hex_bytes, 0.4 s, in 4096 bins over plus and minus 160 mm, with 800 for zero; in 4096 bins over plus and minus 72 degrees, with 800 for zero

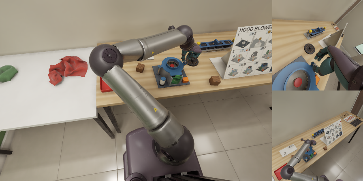R 296 522 539, 5 100 3, 87 -5 49, 23, tips 15 28 125, 23 65 125, 7 66 125, -10 40 64, -22 39 58. Base. Camera 646, 0 86 52, 100 0 0

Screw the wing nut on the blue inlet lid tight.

7F17DB81580883C44DC328008008008008008008008008008007FF8137FC7FD818800800800
